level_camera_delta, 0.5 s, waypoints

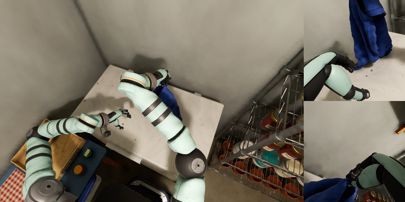R 2 535 372, 19 97 18, 71 -26 65, 0, tips 10 33 105, 19 42 105, 1 42 106. L -194 732 284, 33 94 -11, -47 6 -88, 53, tips 13 -7 104, 18 -72 106, 4 -72 106. Base. Camera 966, -7 88 48, 100 8 0

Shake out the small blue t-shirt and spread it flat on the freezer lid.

R500500500t505523490i497486493m503490495 L540478509502484470501t500500500i500500500m500500500 B500500500
